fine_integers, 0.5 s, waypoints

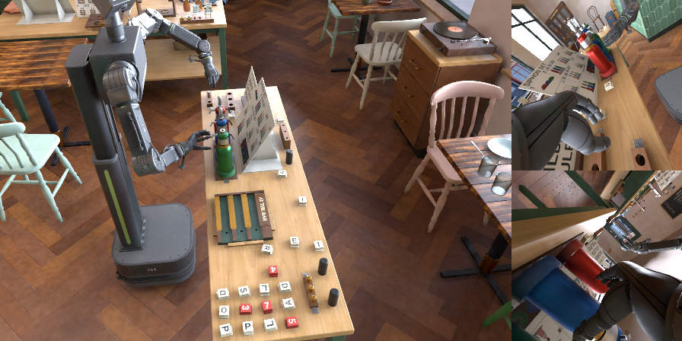R 368 -37 111, 100 0 0, 0 100 0, 81, tips 13 -8 104, 18 87 105, 3 87 105, -11 87 102, -23 85 87. L 396 422 151, 0 -2 -100, -41 91 -1, 28, tips 12 -19 105, 20 -60 105, 5 -60 105, -9 -34 55, -18 -33 50. Base. Camera 414 -1614 1312, 8 74 -66, 99 -12 -1
36840,-3668,11103,17,15705,-58,8060,1274,-808,10373,1777,8687,10502,332,8722,10505,-1067,8735,10231,-2325,8486,8744,39617,42229,15089,6506,-30654,260,2835,1216,-1876,10488,1987,-5977,10489,535,-5965,10520,-864,-3378,5528,-1838,-3252,4970,0,0,0

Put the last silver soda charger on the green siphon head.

36847,-3673,11096,25,15700,-54,8060,1282,-878,10387,1782,8731,10489,334,8755,10502,-1068,8748,10231,-2345,8630,8630,38492,50556,8755,6506,-30725,7,2881,1226,-1878,10492,1989,-6018,10485,532,-5993,10519,-867,-3381,5530,-1817,-3244,4965,0,2,0
